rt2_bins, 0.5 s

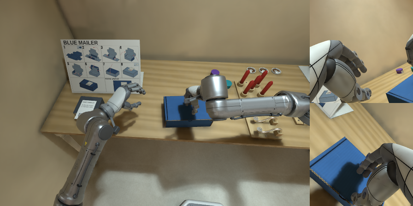R 568 184 136, -13 -6 -99, 95 28 -14, 43, tips 14 22 134, 25 81 135, 6 81 135, -12 82 132. L 558 413 195, 52 -54 -66, -70 18 -69, 33, tips 14 -25 134, 25 -75 136, 6 -74 135, -11 -75 132. Base. Camera 139 299 743, 58 7 -81, 10 -99 -1

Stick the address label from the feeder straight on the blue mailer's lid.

0 152 93 135 120 134 222 182 128 132 127 128 123 127 128 125 128 128 127 128 77 226 104 150 104 181 186 128 127 128 128 129 128 129 128 128 128 128 128 128 128 128
